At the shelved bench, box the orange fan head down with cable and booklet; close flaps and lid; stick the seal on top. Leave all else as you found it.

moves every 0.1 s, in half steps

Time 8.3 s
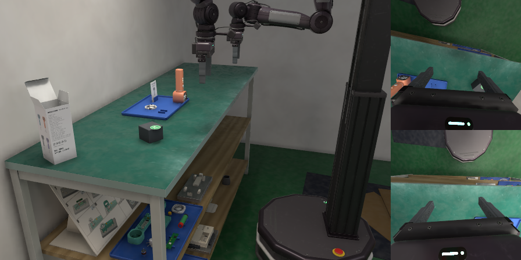C522 R543575641500600500481500402110e630532630 L506573545500600500481500402110e547480489

R502498502 L502498502
B501503496
B505512484
R502500500 B510523469
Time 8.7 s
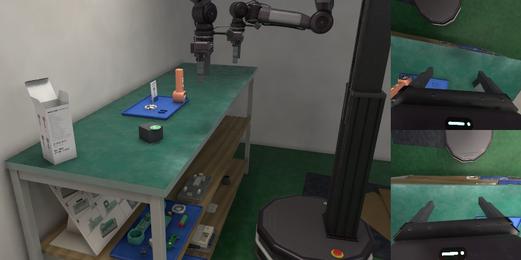C522 R543575641500600500479500402110e630532628 L504573546500600500479500402110e544480489

B515534455
B519542444
L497502492 B523548436
B524551431
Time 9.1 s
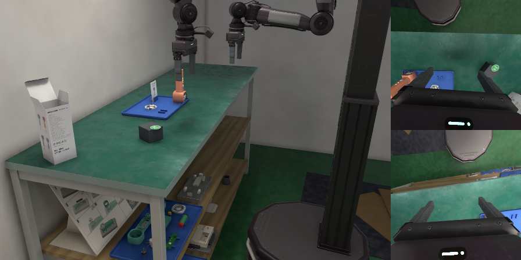C522 R542575640500600500461500408110e626532614 L485573553500600500461500408110e519480490

B524551430
B523548433
B521543440
B517537449
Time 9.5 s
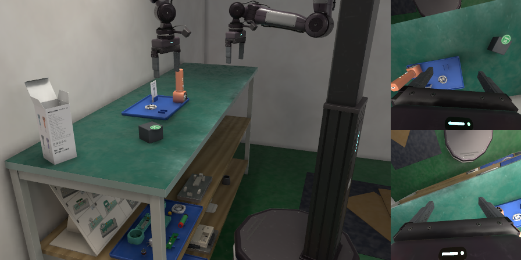C522 R541575639500600500443500418110e618532596 L469573565500600500443500418110e488480497

B512528462
B507517477
hold
hold
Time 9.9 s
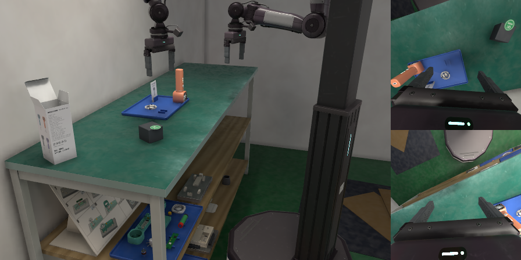C522 R541575639500600500439500421110e615532589 L464573569500600500439500421110e476480502

hold
hold
hold
hold
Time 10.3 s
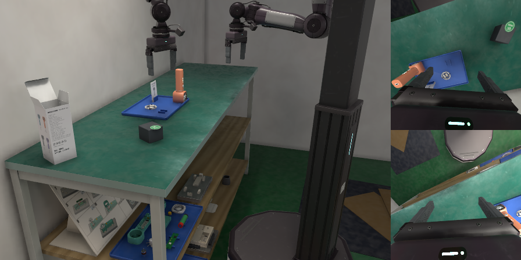C522 R542575639500600500439500421110e615532590 L465573570500600500439500421110e477480501

hold
hold
hold
hold
